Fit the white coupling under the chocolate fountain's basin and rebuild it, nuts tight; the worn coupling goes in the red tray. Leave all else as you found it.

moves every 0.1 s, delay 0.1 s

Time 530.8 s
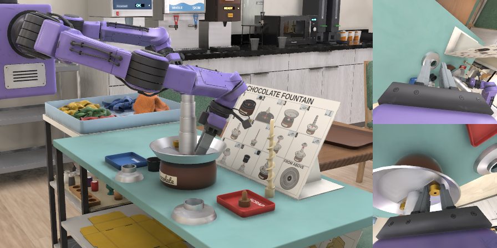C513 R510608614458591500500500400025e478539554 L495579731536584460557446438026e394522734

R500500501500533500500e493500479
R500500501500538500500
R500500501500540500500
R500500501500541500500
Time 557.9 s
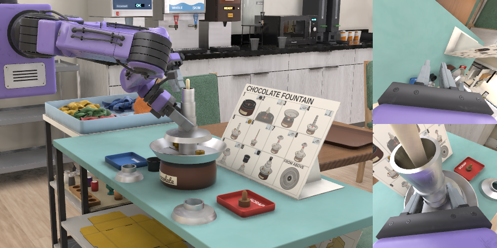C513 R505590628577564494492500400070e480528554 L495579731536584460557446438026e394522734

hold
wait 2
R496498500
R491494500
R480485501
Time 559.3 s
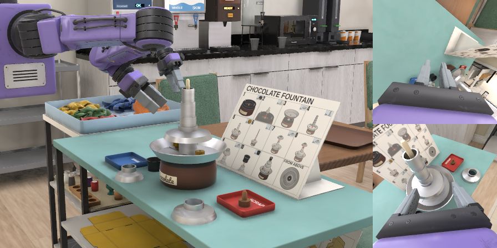C513 R482576618572566479470501404082e482511562 L495579731536584460557446438026e394522734

R511534432501538504497e493500469
R517538433501536504500e490515460
R521538434501532503500e486520452
R525535436501526503500e480522447
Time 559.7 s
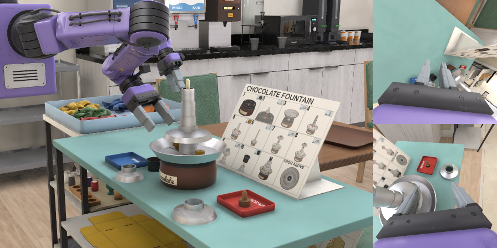C513 R486587597555569454435501424079e479513550 L495580731536584460557446438026e394522734

R528532437501520502500e475521445
R532528438501514501500e471519446
R535525439500509500497e466516449
R536528442
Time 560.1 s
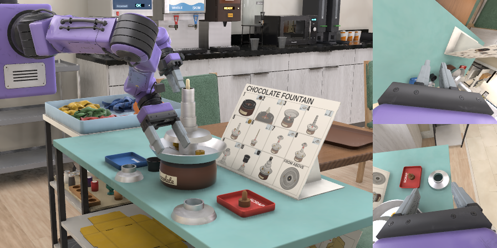C513 R496597577544571445422500438076e470520533 L495580731536584460557446438026e394522734

R535535448
R529545458
R521552471500499500500
R513549483
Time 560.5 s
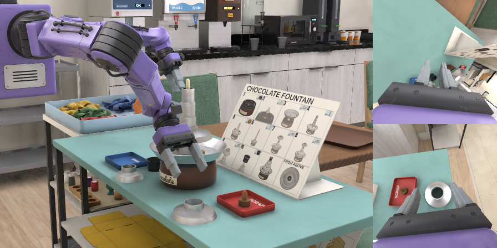C513 R506610562543570443420500440076e465523527 L495579731536584460557446438026e394522734

R506538493
R502524498
R500512500
hold
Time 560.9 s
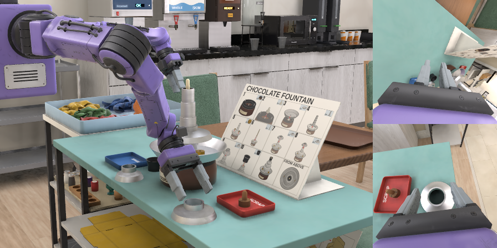C513 R508620560543570444421500439076e468524531 L495580731536584460557446438026e394522734

R500502501
hold
hold
R500500500
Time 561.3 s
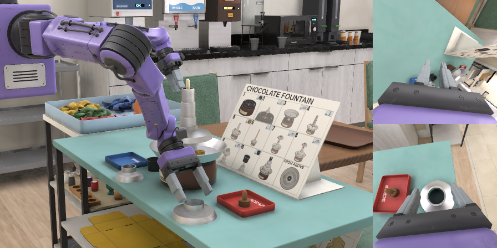C513 R508621560543571444421500439076e469525531 L495579731536584460557446438026e394522734

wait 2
R500502500
R500505501
R500507501
R500508501
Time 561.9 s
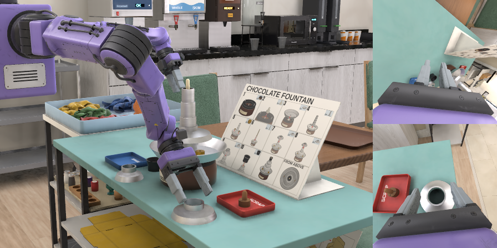C513 R508621560543571444421500439076e469525532 L495579731536584460557446438026e394522734

R500508500
R500508500
R500507500
R500507500e501506503
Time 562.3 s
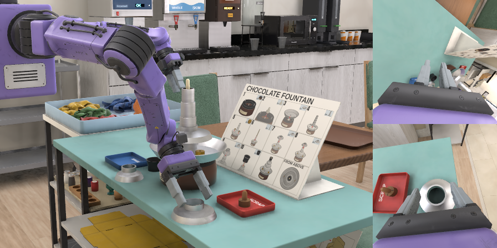C513 R508624560543571444421500439076e470526534 L495579731536584460557446438026e394522734

hold
hold
hold
R499500500500500500465
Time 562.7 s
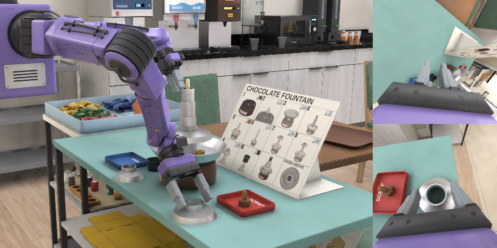C513 R508626560543571444421500439076e470527534 L495579731536584460557446438026e394522734

R500500500
hold
R500500500
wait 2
R500494500
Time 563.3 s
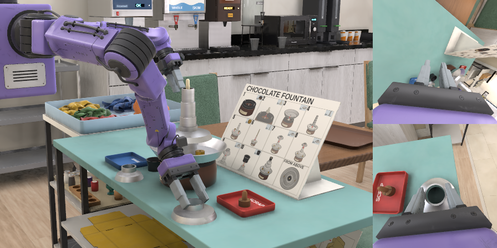C513 R508626560543571444421500439052e470527534 L495579731536584460557446438026e394522734

R500486500
R500470501
R499455503500499500500
R500442507500498500500
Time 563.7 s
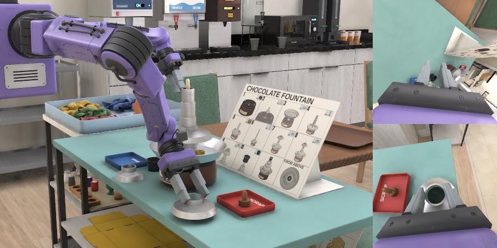C513 R508618561543571444421500439052e467524530 L495580731536584460557446438026e394522734

R499435510500496500500
R500431516499494500500
R499431521499493499500
R500432526499491499500
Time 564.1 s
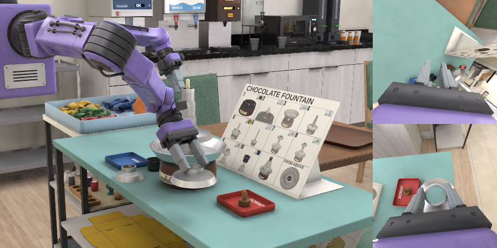C513 R507597565546571447425500434052e460521522 L495579731536584460557446438026e394522734

R499434530499489499500
R499436535499488500500
R499437538499487500500
R499438540500486500500
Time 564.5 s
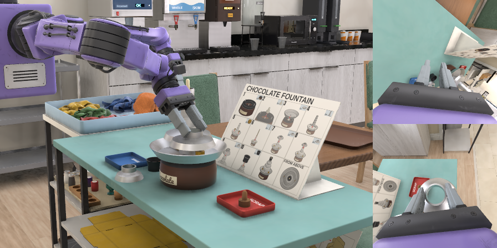C513 R507576576553571453434500425052e460519521 L495579731536584460557446438026e394522734

R499438541500485500500
R498440544500484500500e515481517
R498443547500483499500
R497448552500482499500
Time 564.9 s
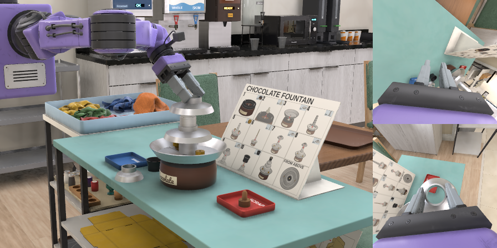C513 R507557589560571463448500415052e465513526 L495579731536584460557446438026e394522734

R497452556500480499500
R497456561500479500500
R497462564500478500500
R496469564500478500500e517482536
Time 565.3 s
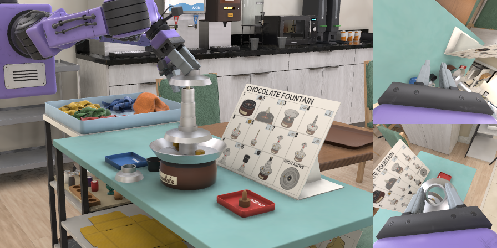C513 R506542608567571477468500405052e471503537 L495579731536584460557446438026e394522734

R496478560500479500500
R496495549501482500500
R498510536501487500500
R499519520501492500500
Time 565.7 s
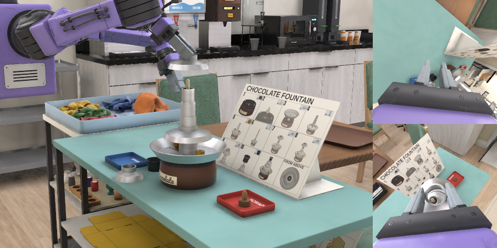C513 R505538626570571491488499401052e475501547 L495580731536584460557446438026e394522734

R500519509
R500514503
R500509500
hold
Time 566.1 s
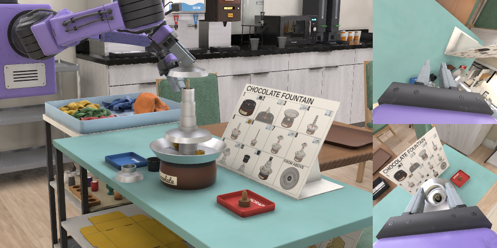C513 R505543628570571494492500400052e476503548 L495579731536584460557446438026e394522734

R499502500
hold
hold
hold
R500506500
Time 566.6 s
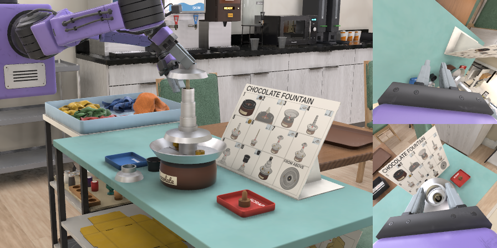C513 R505544628570571494492500400052e476503548 L495579731536584460557446438026e394522734

R500515500
R500532500
R500545500e505520503
R500552500e506524503
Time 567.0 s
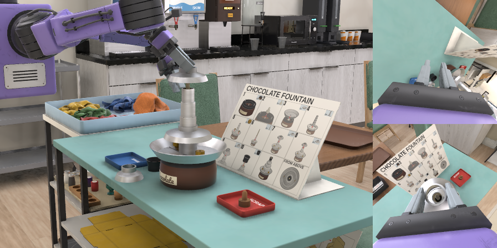C513 R505550628570571494491500400052e477506548 L495579731536584460557446438026e394522734

R499550501
R499539500
R499528500500499499500
R499517500
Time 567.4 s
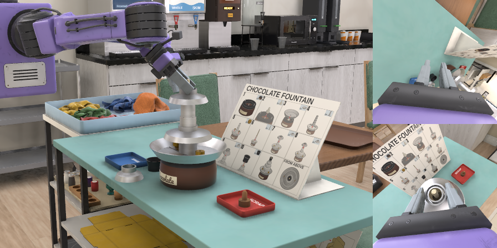C513 R505565628570571494491500400052e479512550 L495580731536584460557446438026e394522734

R499511500
R499506500500500500500
hold
hold
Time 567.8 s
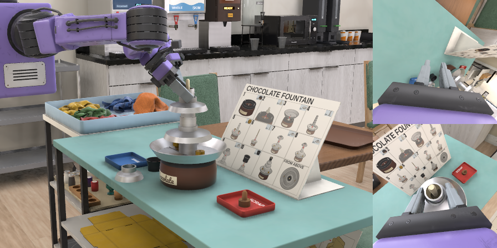C513 R505569628571570494492500400052e479513550 L495579731536584460557446438026e394522734

hold
R500503500
R500508500
R500517500
R499522500
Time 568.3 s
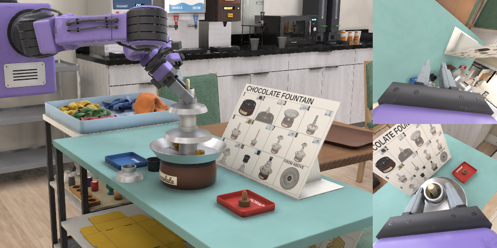C513 R505571628571570494492500400052e479514551 L495579731536584460557446438026e394522734

R499523500
R499519500
R500513500
R500508500
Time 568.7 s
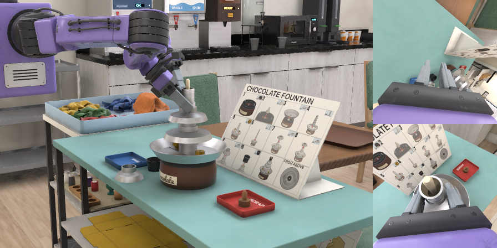C513 R505578628571570494492500400052e480516552 L495579731536584460557446438026e394522734

hold
R499502500
hold
hold
R500501500500500500524
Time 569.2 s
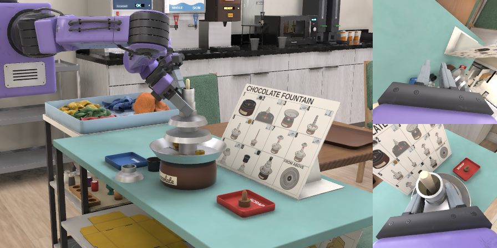C513 R505579628571570494492500400052e480516552 L495579731536584460557446438026e394522734

hold
hold
hold
R499499500e500502498
R495496500e500501498
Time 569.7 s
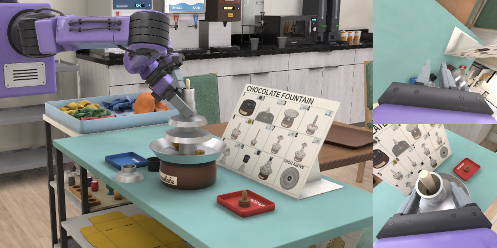C513 R505579628571570494492500400076e480516552 L495579731536584460557446438026e394522734

R490490500e499499500
R480481501e500494503
R471476503
R465482504500501500500
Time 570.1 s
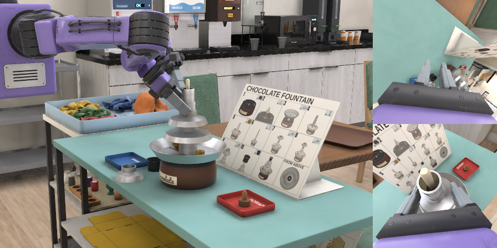C513 R501576628571570494492500400076e480515553 L495580731536584460557446438026e394522734

R461497505500503500500
R459518506500505500500
R457536508499506501497e510504549
R456547509499507501500e508511559
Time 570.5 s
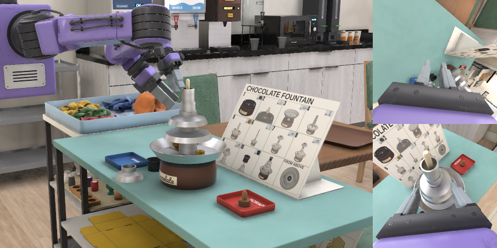C513 R489575630571570492489501401076e482513563 L495579731536584460557446438026e394522734

R454551509500507501500e504517563
R453552508500508500500e500522566
R452553508500508500500e494525567
R454554508500507500500e489531563
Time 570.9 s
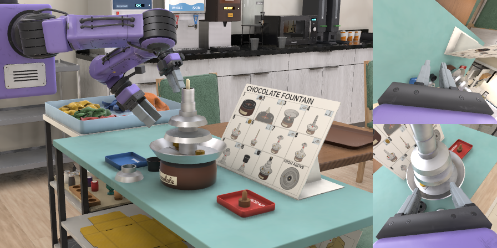C513 R474592633570570486480500402073e483519584 L495580731536584460557446438026e394522734

R457555508500507501497e485534556
R466555506501505501500e484537542
R475554504501504501500e484541528
R486544502
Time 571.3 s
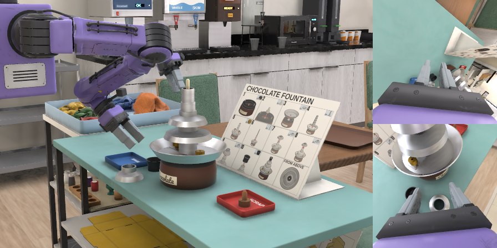C513 R461610636569570481473500404070e478530600 L495579731536584460557446438026e394522734

R493531501
R498517500
R499509500
R500503500
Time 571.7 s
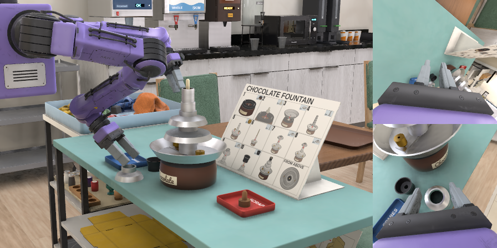C513 R459620636568571480472500404070e476537602 L495579731536584460557446438026e394522734

hold
hold
hold
R500502500
R499504501
